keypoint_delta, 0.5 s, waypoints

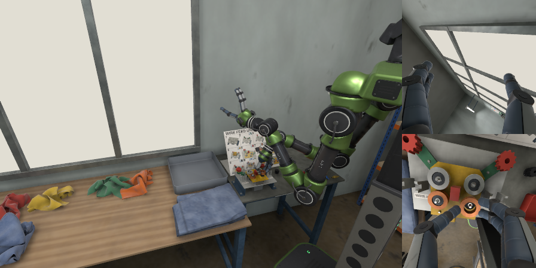R 364 795 1063, 0 100 8, 86 -4 51, 31, tips 0 -23 145, 12 25 146, -12 24 146. L 146 353 1066, -58 -62 53, -46 79 41, 126, tips 0 75 145, 12 -74 147, -12 -74 147. Base. Camera 924, 0 45 89, 100 1 0

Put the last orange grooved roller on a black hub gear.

R501504500512499508487500493t500509498i500492498m500493498 L500500500501500500501500500i500500500m500500500 B500500500
